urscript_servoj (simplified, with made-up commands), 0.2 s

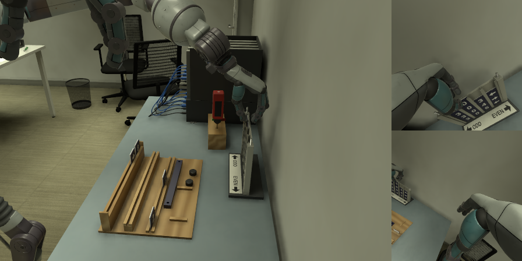R joints 16 124 23 119 102 -58 45, 606 -339 1339, 0 0 -100, 100 0 0, 119, tips 21 -14 152, 30 130 154, 6 130 155. L joints 125 37 -121 85 66 -44 63, 903 199 1000, 4 1 -100, -100 3 -4, 14, tips 21 -40 153, 30 -75 155, 6 -76 155. Torso joints 489. Base. Camera 808 -720 1433, -7 88 -47, 100 8 0
right: servoj([0.2778, 2.1649, 0.4056, 2.0778, 1.7743, -1.0068, 0.7819])
right: rq_move(0)
right: set_thumb([0.021, -0.014, 0.152])
right: set_index([0.030, 0.130, 0.154])
right: set_middle([0.006, 0.130, 0.155])
left: servoj([2.1893, 0.6456, -2.1178, 1.4854, 1.1499, -0.7621, 1.0952])
left: rq_move(224)
left: set_thumb([0.021, -0.040, 0.153])
left: set_index([0.030, -0.075, 0.155])
left: set_middle([0.006, -0.076, 0.155])
set_torso([0.489])
set_base([0.000, 0.000, 0.0000])

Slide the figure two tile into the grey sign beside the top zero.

right: servoj([0.2831, 2.1641, 0.4065, 2.0779, 1.7761, -1.0097, 0.7808])
left: servoj([2.2236, 0.6557, -2.1233, 1.5057, 1.1913, -0.7508, 1.0375])
left: rq_move(223)
set_torso([0.488])
set_base([0.000, 0.000, -0.0001])
